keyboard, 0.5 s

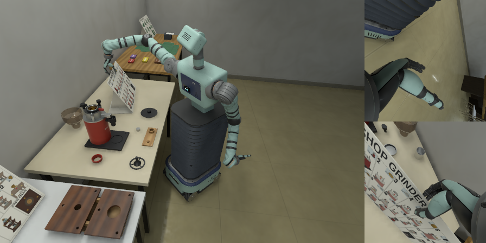R -510 664 1428, 49 87 12, -84 50 -21, 30, tips 12 18 105, 18 60 105, 3 61 106. L 528 1050 953, 97 -7 22, 7 -82 -57, 81, tips 13 10 103, 18 -89 104, 3 -90 105. Base. Camera 1633, 3 62 79, 100 -5 0

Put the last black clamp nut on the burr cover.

R> a16 r27 s3 x1
